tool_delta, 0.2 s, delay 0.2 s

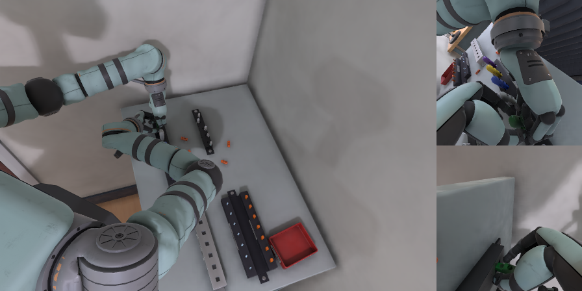R -128 833 585, 70 67 24, -31 0 95, 10, tips 13 23 104, 13 55 105, 5 37 62. L -124 803 585, -7 99 15, -39 -17 90, 13, tips 13 -22 104, 13 -57 106, 5 -36 63. Base. Camera 865, 7 85 53, 100 -9 0

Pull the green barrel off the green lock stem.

R500500500500500500493t500505500i500496500m500500500 L500500500500500500492t500495500i501506500m500500499 B500500500
